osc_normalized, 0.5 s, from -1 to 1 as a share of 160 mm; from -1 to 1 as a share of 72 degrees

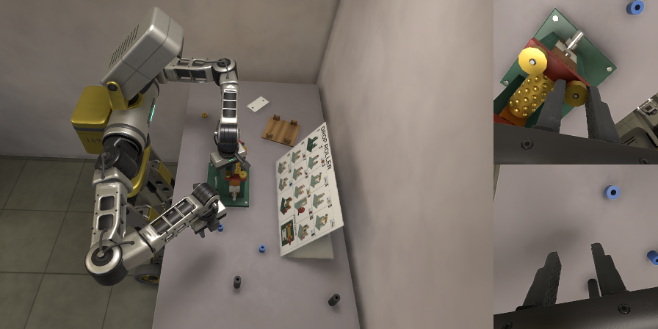R 319 -320 153, 0 0 -100, 79 62 0, 36. L 370 -107 173, 0 0 -100, -87 -50 0, 24. Base. Camera 393 -799 1166, 4 59 -80, 100 2 6

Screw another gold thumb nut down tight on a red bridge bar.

[0.000, 0.000, 0.000, 0.000, 0.000, 0.000, 0.35, 0.000, -0.004, -0.001, 0.004, 0.002, -0.795, 1.00, 0.000, 0.000, 0.000]
